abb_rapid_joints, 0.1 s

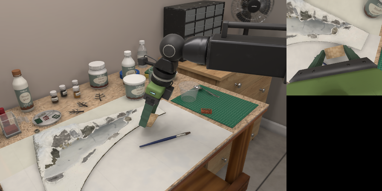R joints -72 153 0 -72 0, 288 713 54, 10 29 -95, 95 -31 1, 74. Torso joints 657. Camera -362 663 482, 88 9 -47, 8 -100 -3
MoveAbsJ [-71.6,153.3,-0.2,-72.1,-0.4], vmax, fine, tool0;
g_MoveTo 74.4;
Set_torso [657.2];

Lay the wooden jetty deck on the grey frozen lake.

MoveAbsJ [-76.0,204.6,-4.4,-72.0,13.2], vmax, fine, tool0;
g_MoveTo 68.6;
